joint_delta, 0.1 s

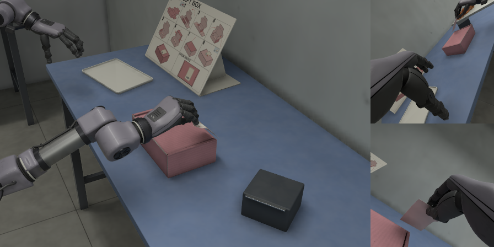R joints 13 1 100 30 -20 -27, 668 -232 179, 83 14 -53, 52 9 85, 0, tips 15 41 124, 21 53 125, 5 53 125, -11 50 121, -29 50 110. L joints -13 59 134 56 -46 3, 450 299 172, 25 -18 -95, -78 54 -31, 96, tips 15 11 123, 26 -104 125, 5 -104 126, -16 -104 122, -39 -101 104. Torso joints 418. Base. Camera 245 -1134 802, 35 76 -54, 91 -42 0

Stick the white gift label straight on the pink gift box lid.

R501502499500500501500t500504498i500496499m500498499r500500500l499501500 L504491501499492496500t500500500i500501500m500501500r500500500 B498556482
